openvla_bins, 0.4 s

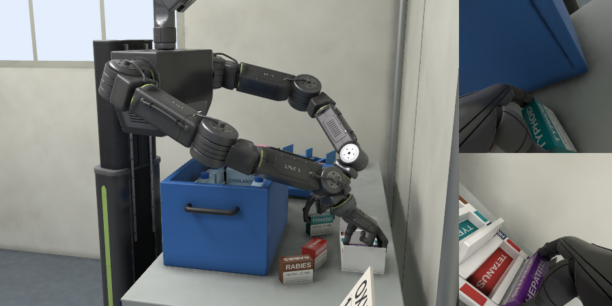R 333 242 1271, 0 98 22, 98 4 -18, 71, tips 12 -3 105, 20 82 106, 6 80 105, -9 36 47, -18 35 43. L 266 189 1498, 1 97 23, 95 -8 29, 69, tips 13 1 104, 20 -81 106, 5 -81 105, -9 -35 48, -18 -34 44. Base. Camera 580, 0 -97 -23

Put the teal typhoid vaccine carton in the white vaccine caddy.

128 117 126 128 128 128 244 128 123 128 128 132 128 128 132 128 128 128 128 128 128 128 128 102 121 126 85 116 174 128 128 128 128 128 128 128 128 128 128 128 128 128 128 128 128 128 128
